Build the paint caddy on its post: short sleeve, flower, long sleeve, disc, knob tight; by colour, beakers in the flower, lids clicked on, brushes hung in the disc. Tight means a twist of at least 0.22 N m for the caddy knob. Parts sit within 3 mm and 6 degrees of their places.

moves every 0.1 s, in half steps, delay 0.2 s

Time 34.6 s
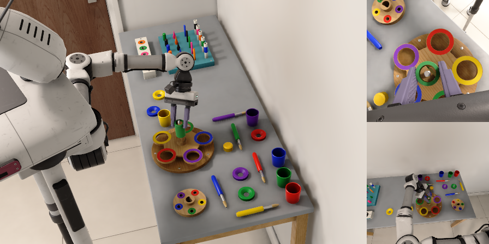C542 R468804578483585450405500532035e389741590

hold
R500500500
hold
R500500500500500500516
hold
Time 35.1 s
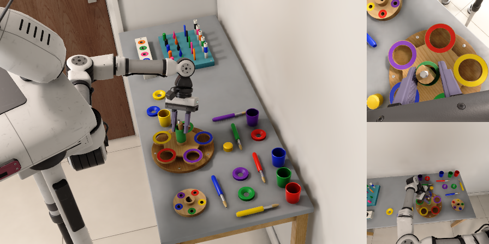C542 R468809578483585450405500532035e390743590

hold
hold
hold
hold
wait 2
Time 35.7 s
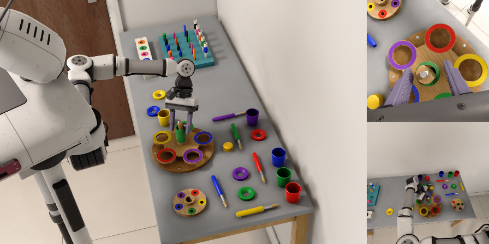C542 R468809578483585450405500532051e390743590

R503482510
R506464517500502500500
R507446511500508500500
R501438494500516500500
R493428461500530500500
